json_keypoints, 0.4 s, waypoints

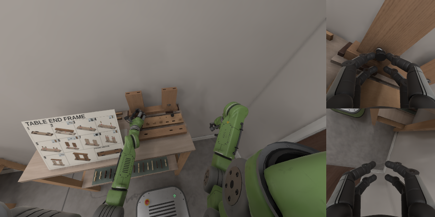R 400 -421 914, 14 -10 -99, 96 25 11, 20, tips 19 -18 147, 18 18 146, -18 18 147, -18 -18 147. L 629 73 928, 97 -14 -22, 1 -82 58, 22, tips 18 19 147, 18 -19 147, -18 -15 146, -18 15 146. Base. Camera 109 -15 1547, 65 -11 -75, -17 -98 0
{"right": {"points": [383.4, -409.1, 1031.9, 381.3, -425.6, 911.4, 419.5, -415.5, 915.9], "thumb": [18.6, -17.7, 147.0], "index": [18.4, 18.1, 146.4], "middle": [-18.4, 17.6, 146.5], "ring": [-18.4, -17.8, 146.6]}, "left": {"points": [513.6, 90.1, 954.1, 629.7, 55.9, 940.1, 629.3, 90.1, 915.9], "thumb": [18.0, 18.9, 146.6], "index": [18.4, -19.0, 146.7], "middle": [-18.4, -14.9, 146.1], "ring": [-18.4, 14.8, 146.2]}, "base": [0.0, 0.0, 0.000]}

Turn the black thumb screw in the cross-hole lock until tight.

{"right": {"points": [383.7, -409.9, 1031.4, 381.6, -426.4, 910.9, 419.8, -416.3, 915.5], "index": [18.4, 18.4, 146.5], "middle": [-18.4, 18.1, 146.5], "ring": [-18.4, -18.2, 146.7]}, "left": {"points": [514.6, 88.5, 954.6, 630.6, 64.0, 932.4, 630.3, 84.1, 921.0], "thumb": [18.0, -9.8, 131.1], "index": [18.4, 23.0, 121.3], "middle": [-18.4, 20.7, 124.4], "ring": [-18.4, -21.8, 124.4]}, "base": [-0.1, -0.1, 0.000]}
